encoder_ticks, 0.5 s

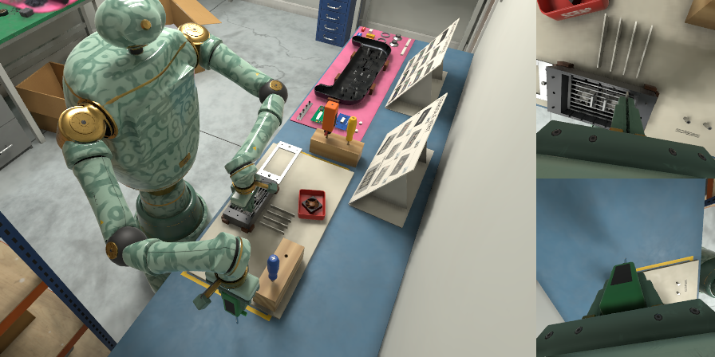R joints 62 32 -25 74 149 165 28, 563 -359 191, -1 0 -100, -100 1 1, 42. L joints 81 3 -97 87 107 -107 122, 415 -28 71, 3 13 -99, 2 -99 -13, 2. Torso joints 337. Base. Camera 803 -659 1057, -30 59 -75, 89 46 1
2757,2411,1768,2890,3745,3923,2370,42,2974,2078,939,3040,3261,826,3436,2,337,0,0,2048

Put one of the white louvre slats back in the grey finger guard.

2758,2413,1767,2890,3746,3924,2369,32,2944,2120,975,3059,3231,875,3372,0,337,0,0,2048
